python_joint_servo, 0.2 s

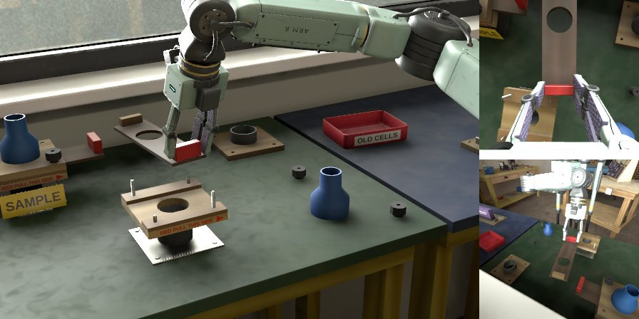R joints -10 102 -79 90 -97 94 70, 596 489 123, 30 17 -94, 50 -87 0, 48. Torso joints 618. Camera -446 494 542, 91 -8 -40, -10 -100 -2
arm.servo_j([-0.179, 1.785, -1.381, 1.564, -1.687, 1.646, 1.220])
arm.gripper.move(0.048)
torso.move(0.618)

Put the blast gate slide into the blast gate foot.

arm.servo_j([-0.071, 1.781, -1.262, 1.661, -1.603, 1.638, 0.872])
arm.gripper.move(0.039)
